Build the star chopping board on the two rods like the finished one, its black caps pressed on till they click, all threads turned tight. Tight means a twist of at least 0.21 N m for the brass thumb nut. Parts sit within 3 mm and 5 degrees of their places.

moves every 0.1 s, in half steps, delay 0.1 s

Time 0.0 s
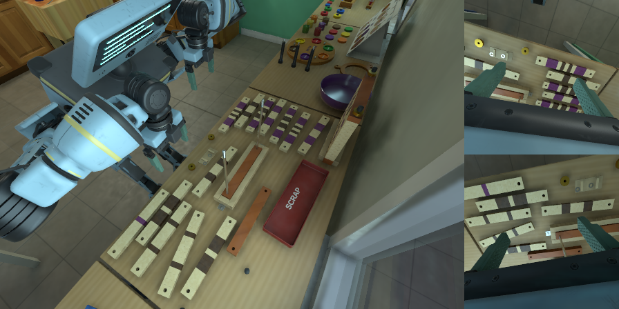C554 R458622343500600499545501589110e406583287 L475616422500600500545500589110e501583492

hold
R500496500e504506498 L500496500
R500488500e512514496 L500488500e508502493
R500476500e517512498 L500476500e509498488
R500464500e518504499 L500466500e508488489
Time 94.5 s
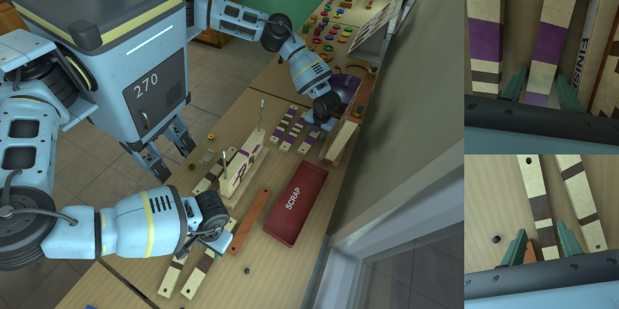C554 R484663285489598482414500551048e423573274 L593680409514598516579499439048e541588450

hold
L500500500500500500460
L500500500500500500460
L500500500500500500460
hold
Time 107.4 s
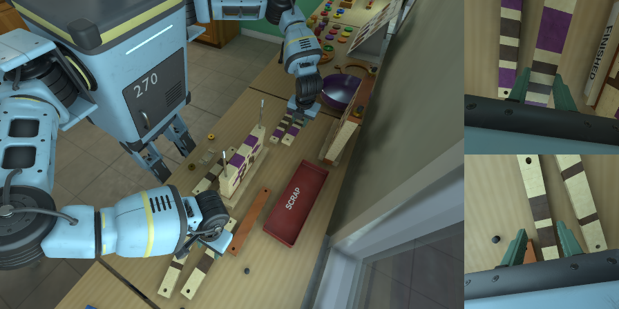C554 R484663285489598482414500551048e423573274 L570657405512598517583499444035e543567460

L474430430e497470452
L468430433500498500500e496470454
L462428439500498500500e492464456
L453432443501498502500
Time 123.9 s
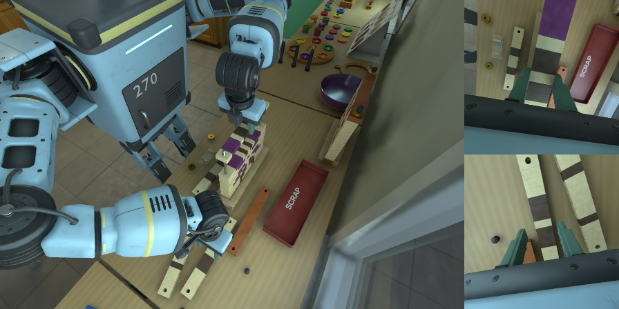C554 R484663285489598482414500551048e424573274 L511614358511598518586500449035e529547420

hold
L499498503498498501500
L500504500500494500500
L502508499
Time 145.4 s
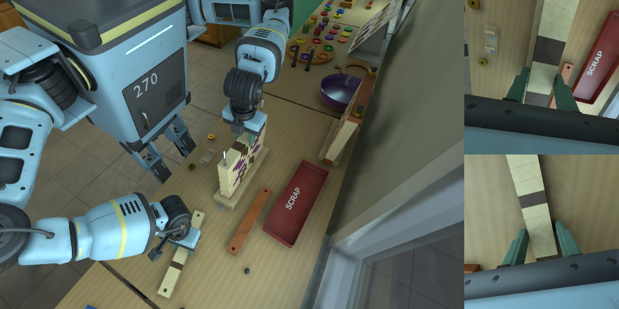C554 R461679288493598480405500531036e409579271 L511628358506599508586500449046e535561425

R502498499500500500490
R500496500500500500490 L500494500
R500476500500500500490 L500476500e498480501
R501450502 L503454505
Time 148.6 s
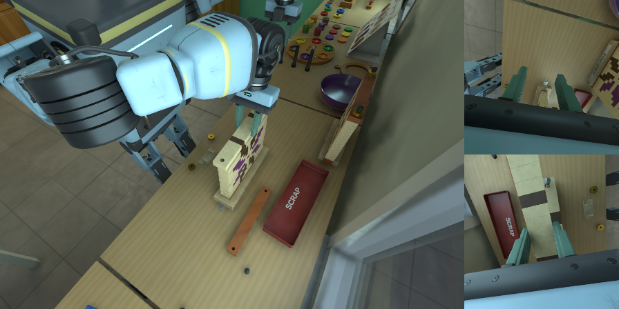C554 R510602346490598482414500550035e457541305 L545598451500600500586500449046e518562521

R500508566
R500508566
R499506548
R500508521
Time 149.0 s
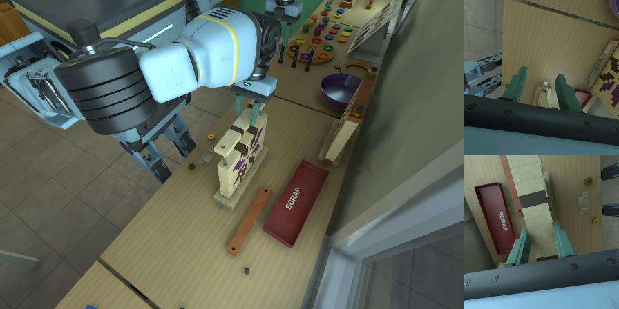C554 R510603359490598481414500550035e463542312 L545598451500600500586500449046e518562521

R500512500
R500514496e499500498
R499512498
R501508502500496500500
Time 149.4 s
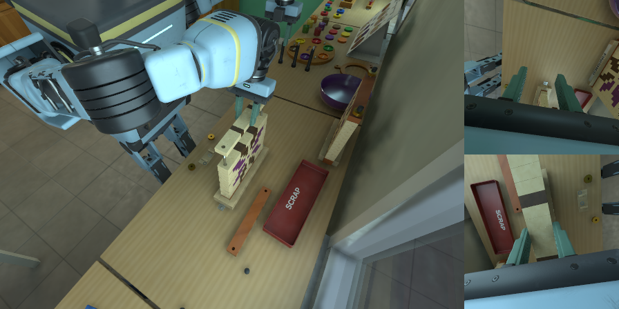C554 R510606359490598482414500550035e463543312 L545598451500600500586500449046e518562521

R500506500
R500506500501504502500
R499508498499510503500
R500514500498504501500
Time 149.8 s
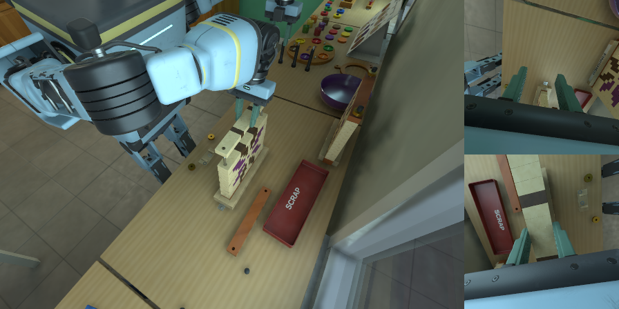C554 R510608359489598482414500552035e463544312 L545598451500600500586500449046e518562521

R500520500500498500500
R500524500500494500500
R500524500500492500500
R500518500
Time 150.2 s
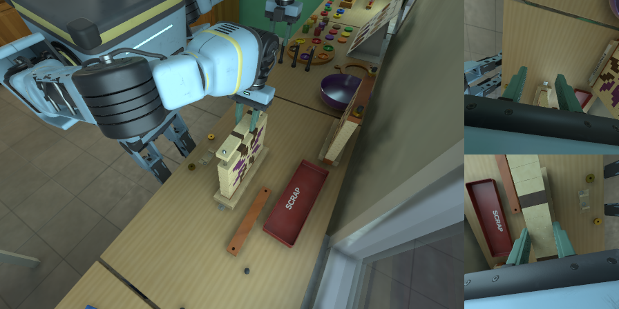C554 R510613359489598482413500549035e464546312 L545598451500600500586500449046e518562521

R500512500
R500506500500504500500
R500506500502510499500
R500506500
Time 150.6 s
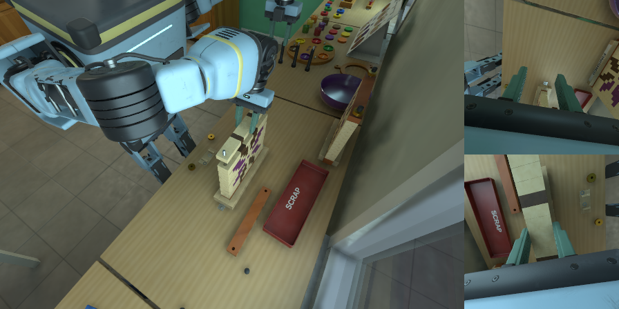C554 R510614359489598482414500551035e464548312 L545598451500600500586500449046e518562521

R500502500
R500506500500500500500
R500508500500498500500
R500506500
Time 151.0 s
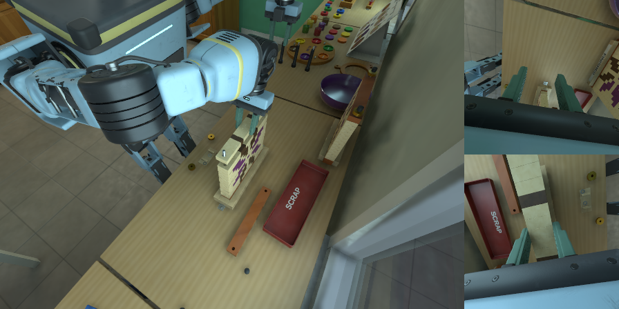C554 R510616359489598482414500551035e465548312 L545598451500600500586500449046e518562521

hold
hold
hold
R500518500
R500536500e505512502
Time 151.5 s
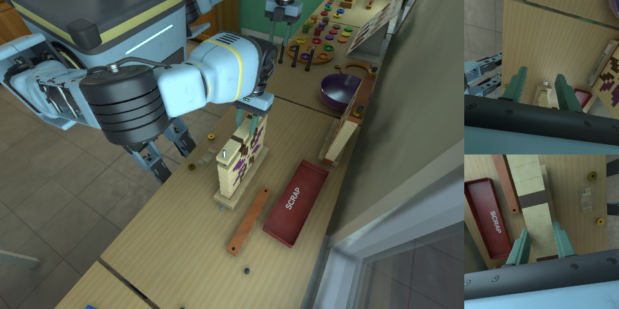C554 R510616359489598482414500551035e465549312 L545598451500600500586500449046e518562521

R498536501
R500522500
R500512500
hold
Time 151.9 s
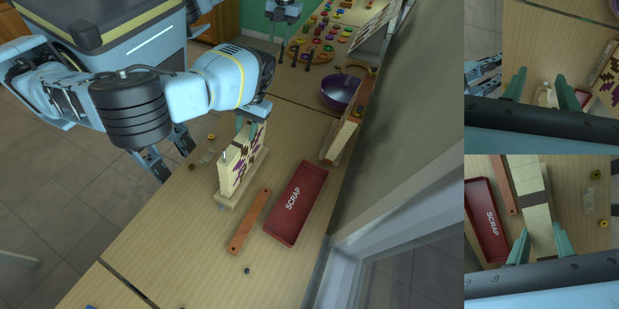C554 R510623359489598482414500551035e466551312 L545598451500600500586500449046e518562521

R500506500500500500500
hold
R500506500500500500513
hold
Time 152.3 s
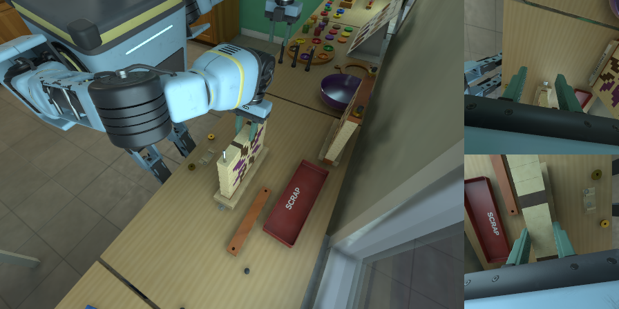C554 R510623359490598482414500551043e466551312 L545598451500600500586500449046e518562521

hold
hold
R498494501
R500476500
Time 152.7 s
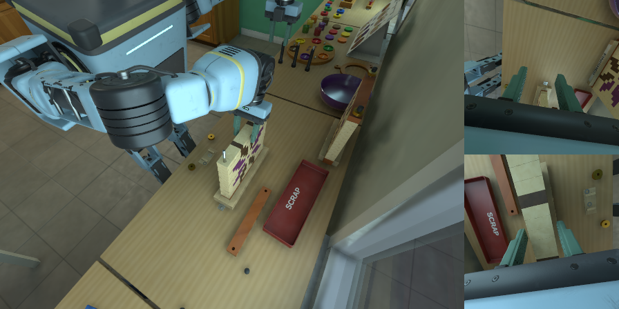C554 R510623359490598482414500550048e466551312 L545598451500600500586500449046e518562521

R502452499
R507428492
R515420478e486460499
R533458452e489482492
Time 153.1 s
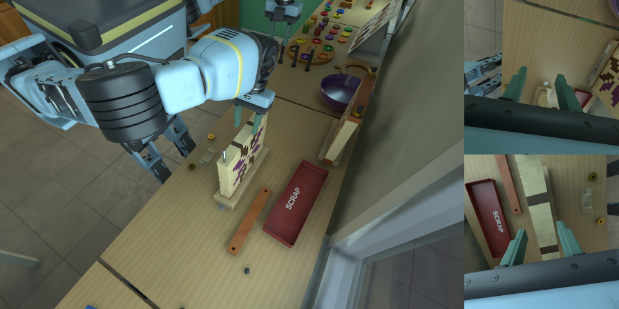C554 R512609357490598482414501551048e463545312 L545598451500600500586500449046e518562521

R547508431e495512487
R545546419
R535558417
R519568422
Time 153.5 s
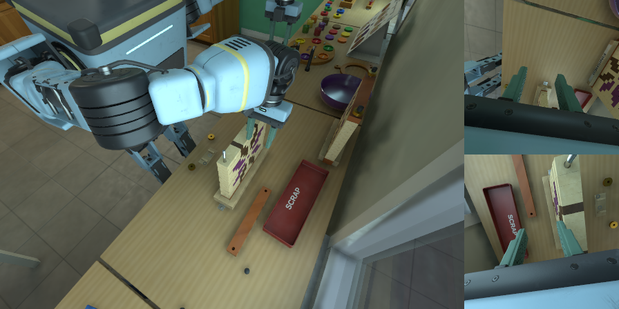C554 R521616340489598482414500551048e463550308 L545598451500600500586500449046e518562521

R505574425
R490578431e480536463
R479580436500502500500e477532462
R476578438
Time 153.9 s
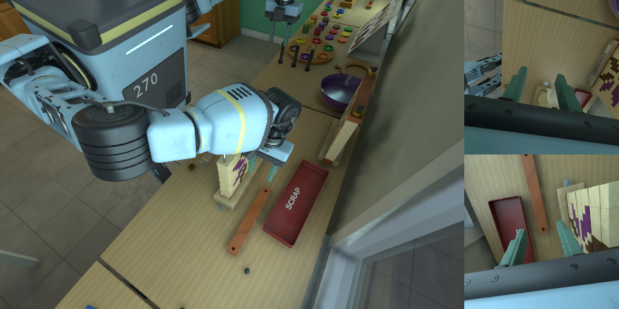C554 R520632325489598482414500551048e459559300 L545598451500600500586500449046e518562521

R473580437
R473578437
R472582436
R474578439499502498500e476536477
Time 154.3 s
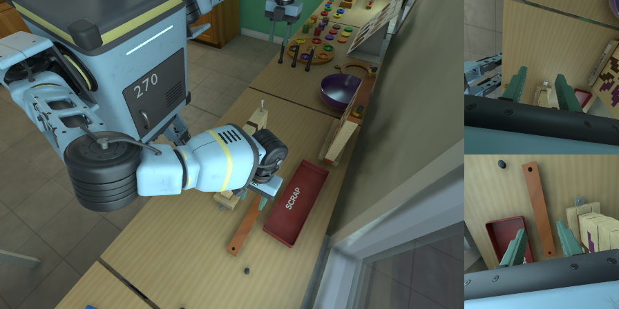C554 R514650311489598482414499551048e453568292 L545598451500600500586500449046e518563521

R476572443e479530482
R482552458
R487536473
R495516487
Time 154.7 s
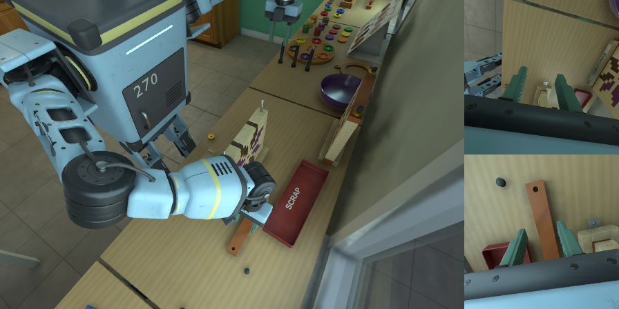C554 R510662301489598482414500552048e449574289 L545598451500600500586500449046e518562521

R498506496
hold
hold
R499518503
R500536504
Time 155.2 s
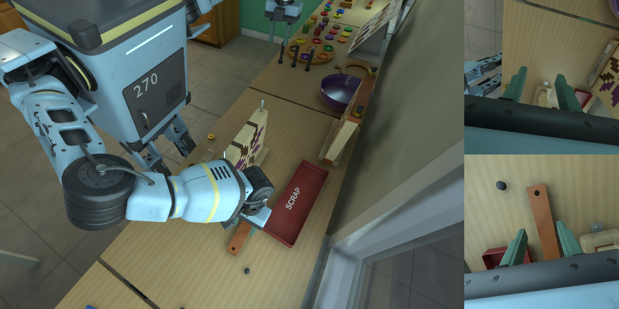C554 R509663301490598482414500552048e449575289 L545598451500600500586500449046e518562521

R498552505500498500500
R500554504
R499546503
R500532500
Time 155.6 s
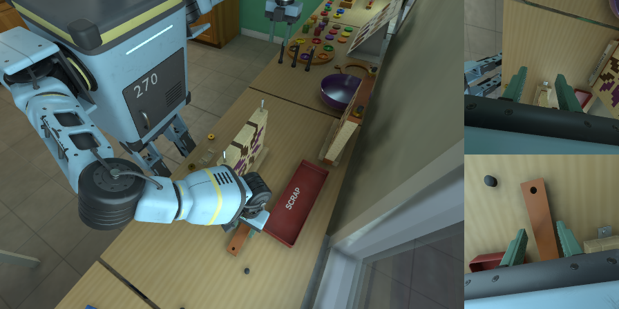C554 R509674302489598482414500551048e451582292 L545598451500600500586500449046e518562521

R500524500
R500520500
R500512500
hold
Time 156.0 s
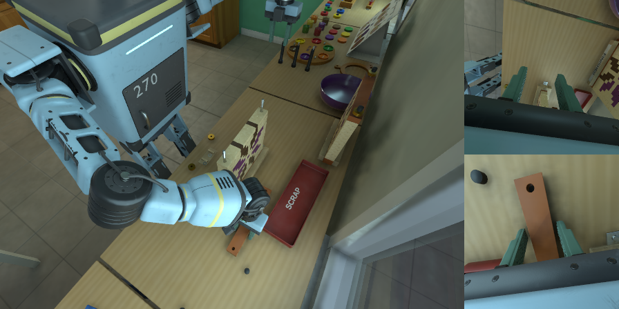C554 R509679302490598482414500551048e451585293 L545598451500600500586500449046e518562521

hold
R500500500500500500460
R500500500500500500460e505494504
R500500500500500500460e505494504
R500498500500500500464e503498501
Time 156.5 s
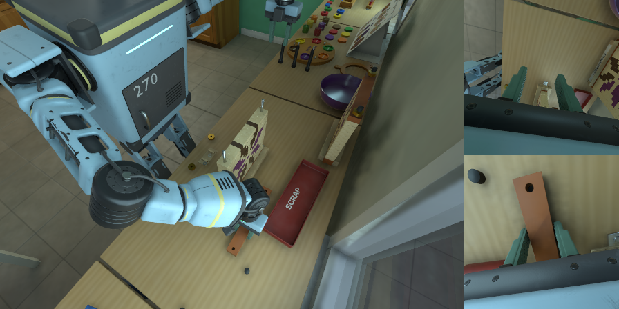C554 R509679302490598482414500551036e452584293 L545598451500600500586500449046e518562521

R498496501
R500474500
R503446501
R506420511
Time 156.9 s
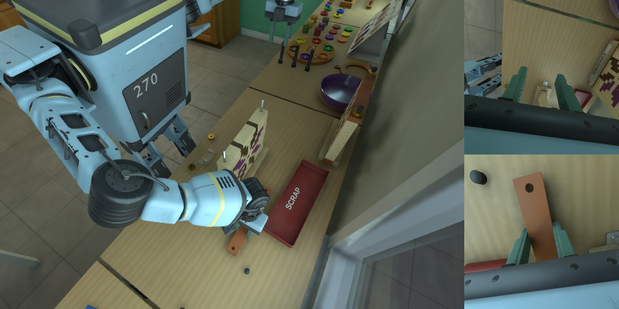C554 R509675302490598482414500551035e451581292 L545598451500600500586500449046e518562521

R513404520e501442493
R520398532e511440503
R525402541501500502500e516448512
R527404547e518452517
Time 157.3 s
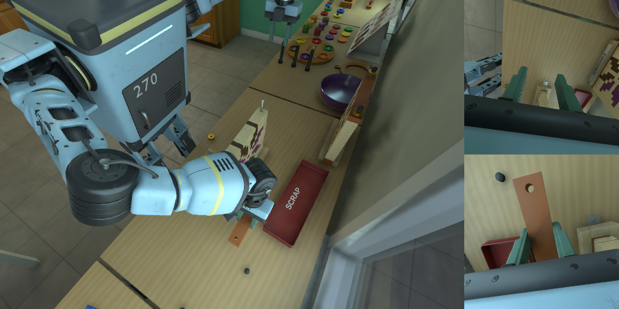C554 R512655307490598482414500551035e452569292 L545598451500600500586500449046e518562521

R529404546e519452522
R526406547e518454524
R522406549e517454527
R513408554500498500500e514454526
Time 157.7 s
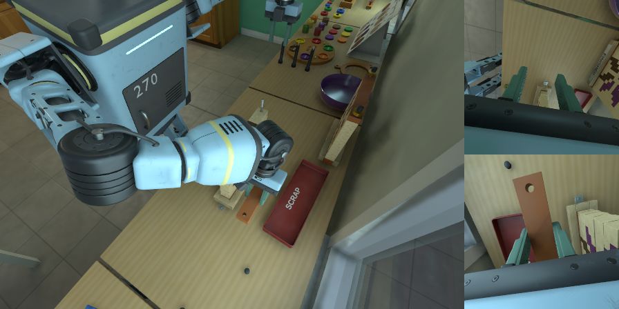C554 R518634318489598482414500551035e456558297 L545598451500600500586500449046e518562521

R505408559e511452524
R490414562e506452519
R479420566e500454516
R468426567e493454513
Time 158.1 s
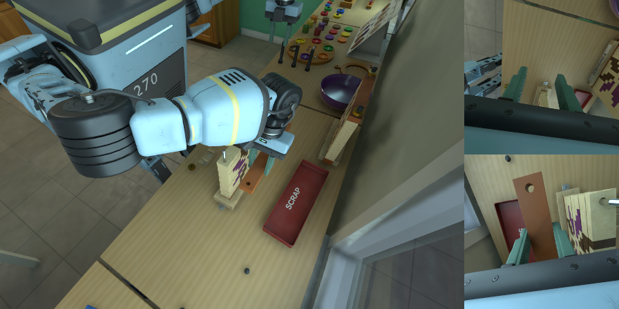C554 R518615331490598481414500550035e457548302 L545598451500600500586500449046e518562521

R460436565503500501500e492458511
R464456551
R476474531
R487488514
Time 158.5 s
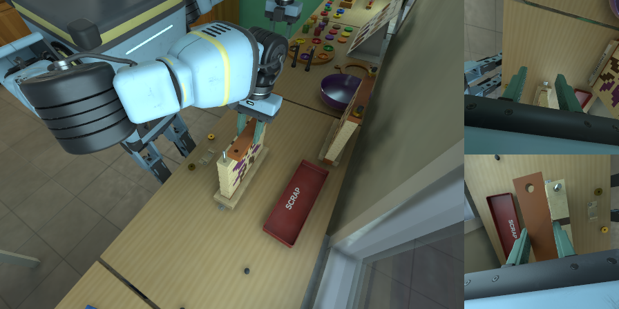C554 R510602343490598482414500550035e456541303 L545598451500600500586500449046e518562521

R497496504500500500500
hold
hold
R484506509502500499500
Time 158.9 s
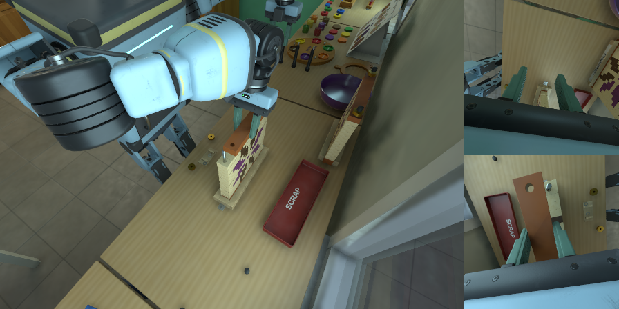C554 R509602344489598482414500550035e456541304 L545598451500600500586500449046e518562521

R470510516504500498500
R470510516
R479508511
R491508505
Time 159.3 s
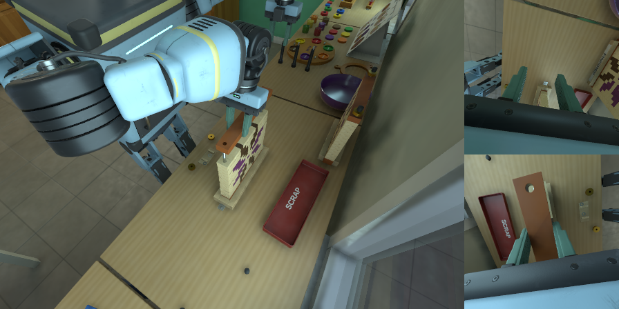C554 R503604347490598483414500550035e454541301 L544598451500600500586500449046e518562521

R500512500
R502514499
R502512499
R502508499500496500500
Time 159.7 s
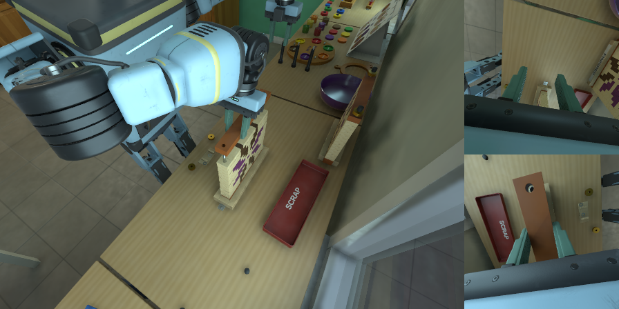C554 R504606347490598483414500550035e455542301 L545598451500600500586500449046e518562521

R502506499
R498506501502504499500e498496501
R496508502502510499500
R498512501500504500500
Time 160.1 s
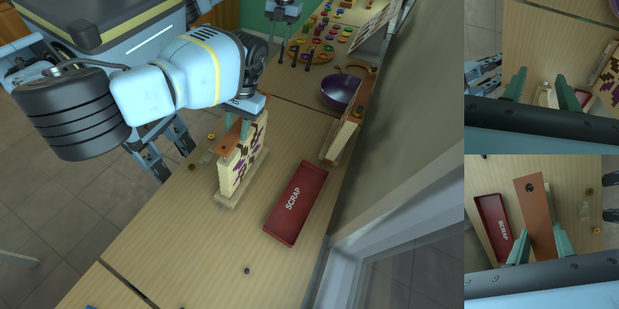C554 R503608347490598484414500552035e455542301 L545598451500600500586500449046e518562521

R502520499500498500500
R504524500500494500500
R502526499500492500500
R502520499
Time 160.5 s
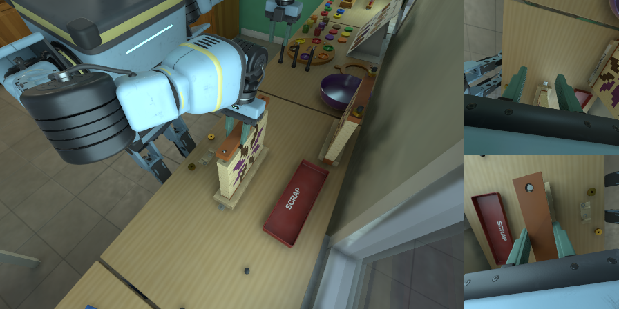C554 R504613347490598483413500549035e456545301 L545598451500600500586500449046e518562521

R502510499
R498506501500504500500
R496506502502510499500
R496506502
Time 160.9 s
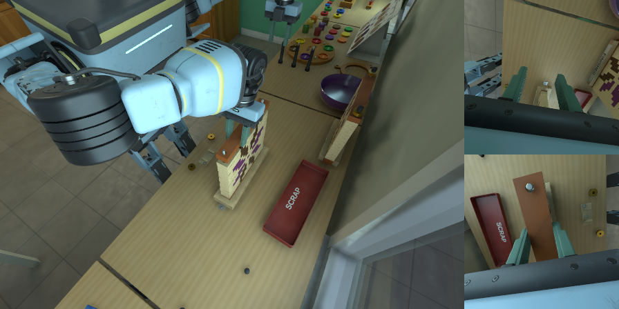C554 R503615347490598483414500551035e456546301 L545598451500600500586500449046e518562521

R498502501
R500506500500502500500
R502510499500498500500
hold
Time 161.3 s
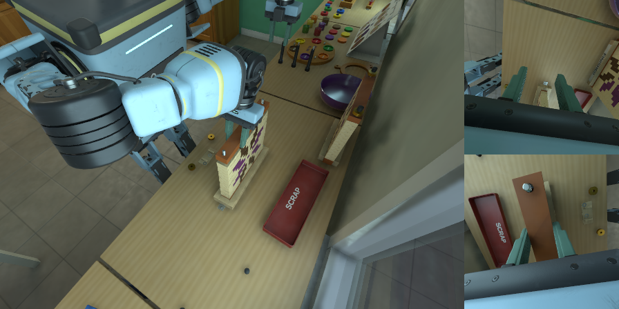C554 R503616347490598483414500551035e456547301 L545598451500600500586500449046e518562521

hold
hold
R500506500
R500512500502500499500
R500516500
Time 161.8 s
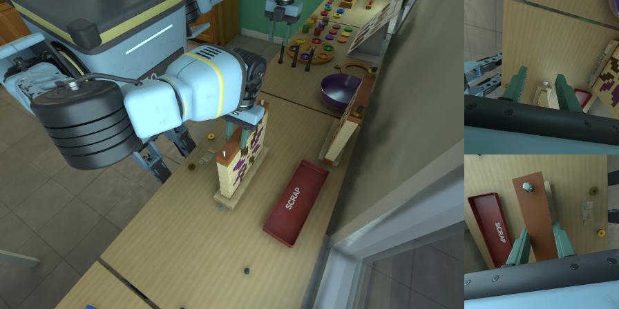C554 R504617347490598484414500551035e456548300 L545598451500600500586500449046e518562521

R500512500
R500508500
hold
hold
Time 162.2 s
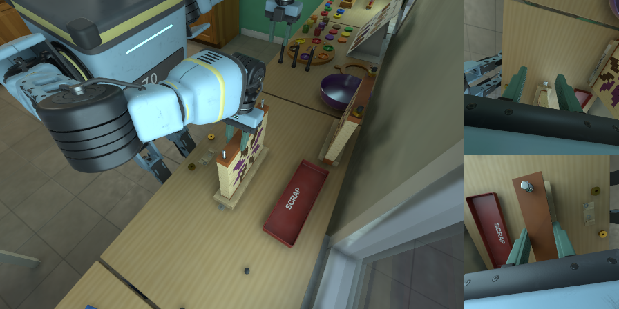C554 R504619347491598483414500550035e457549300 L545598451500600500586500449046e518562521

hold
R501504502502500499511 L500500500500500500476
hold
R498504501
R498504501
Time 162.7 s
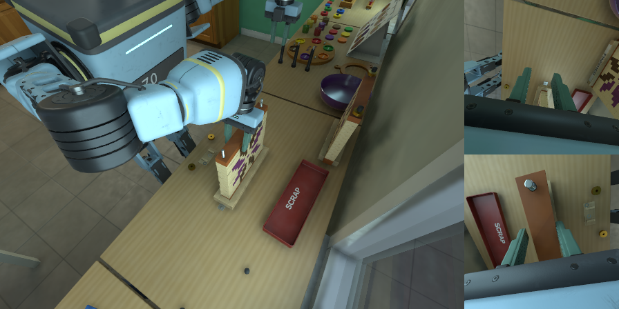C554 R504619347491598484414501550046e456549300 L545598451500600500586500449022e518562521

R498492501 L493508492
R498470501e494478501 L479522477
R491444491 L462540459
R476430472502500499500 L448554446
